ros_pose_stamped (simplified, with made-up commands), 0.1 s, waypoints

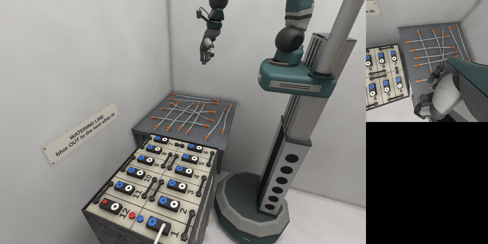R 383 209 1284, -27 53 -80, 52 -62 -59, 18, tips 17 24 106, 17 70 107, 6 43 74. Base. Camera 207 981 1479, 30 -79 -54, -94 -35 -1
pose: {position: {x: 0.3831, y: 0.2092, z: 1.2836}, orientation: {x: -0.899, y: -0.304, z: 0.043, w: 0.311}}
gripper: {position: 0.0178}
thumb: {thumb_x: 0.0169, thumb_y: 0.0241, thumb_z: 0.1062}
index: {index_x: 0.0168, index_y: 0.0704, index_z: 0.1074}
middle: {middle_x: 0.0061, middle_y: 0.0435, middle_z: 0.0745}
base: {forward: 0.0000, left: 0.0000, turn_left: 0.000}

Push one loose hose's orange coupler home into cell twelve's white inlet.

pose: {position: {x: 0.3823, y: 0.2092, z: 1.2719}, orientation: {x: -0.898, y: -0.309, z: 0.040, w: 0.310}}
gripper: {position: 0.0176}
thumb: {thumb_x: 0.0166, thumb_y: 0.0242, thumb_z: 0.1062}
index: {index_x: 0.0171, index_y: 0.0705, index_z: 0.1072}
middle: {middle_x: 0.0061, middle_y: 0.0439, middle_z: 0.0740}
